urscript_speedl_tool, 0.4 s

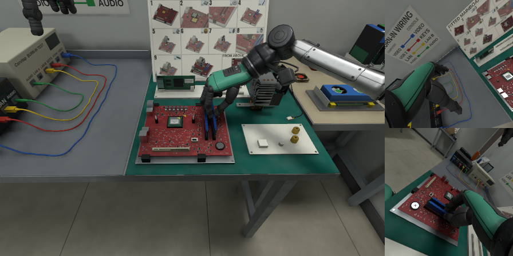R 61 340 388, -16 99 -3, -99 -16 -4, 0, tips 15 41 124, 23 55 125, 6 55 125, -10 43 56, -22 42 51. L -243 104 376, 0 100 0, 2 0 -100, 96, tips 15 12 123, 21 -106 124, 4 -106 125, -12 -107 122, -28 -104 102. Base. Camera 401, 0 72 70, 100 -1 0

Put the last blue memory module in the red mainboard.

speedl(in_tool([-0.011, 0.000, 0.002, 0.00, 0.00, 0.00]), a=5) # right
rq_move(255) # right
set_thumb([-0.002, 0.000, 0.002]) # right
set_index([0.000, 0.000, 0.000]) # right
set_middle([0.000, 0.000, 0.000]) # right
set_ring([0.000, 0.000, 0.000]) # right
set_little([0.000, 0.000, 0.000]) # right
speedl(in_tool([0.000, 0.000, 0.000, 0.00, 0.00, 0.00]), a=5) # left
rq_move(0) # left
set_thumb([0.000, 0.000, 0.000]) # left
set_index([0.000, 0.000, 0.000]) # left
set_middle([0.000, 0.000, 0.000]) # left
set_ring([0.000, 0.000, 0.000]) # left
set_little([0.000, 0.000, 0.000]) # left
set_base([0.000, 0.000, 0.000])
